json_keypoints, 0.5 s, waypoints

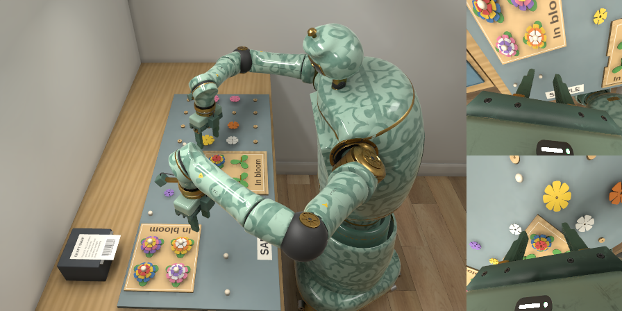R 550 -72 78, 0 0 -100, -62 -79 0, 68. L 532 319 140, -3 -2 -100, -48 -88 3, 39. Base. Camera 407 907 924, 4 -73 -68, -100 -4 -2
{"right": {"points": [549.5, -71.9, 198.4, 576.9, -37.3, 78.4, 522.5, -106.6, 78.4]}, "left": {"points": [536.1, 320.4, 259.7, 518.0, 293.0, 140.7, 546.2, 344.2, 139.0]}, "base": [0.0, 0.0, 0.000]}

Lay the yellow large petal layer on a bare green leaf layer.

{"right": {"points": [565.2, -130.0, 176.9, 596.0, -99.3, 56.7, 534.3, -162.2, 57.1]}, "left": {"points": [536.1, 320.6, 259.6, 518.0, 293.2, 140.5, 546.3, 344.5, 138.9]}, "base": [0.0, -0.1, 0.000]}
